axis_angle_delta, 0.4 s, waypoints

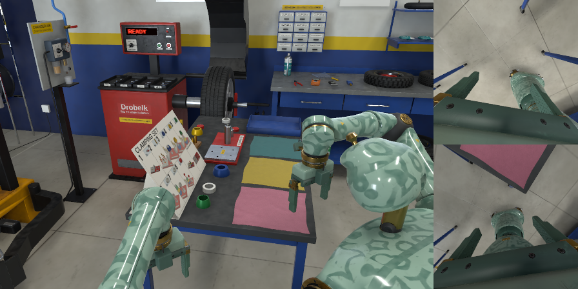R 407 -55 196, 0 0 -100, 0 -100 0, 110. L 414 392 127, 0 0 -100, 0 -100 0, 110. Base. Camera -126 555 723, 79 -46 -41, -50 -86 -1

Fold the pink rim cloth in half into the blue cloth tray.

right position: 0.1 0.0 0.0
left position: 0.1 0.0 0.0; rotation: 0.19 0.98 -0.09 0.1
base: 1.6 -12.4 14.7
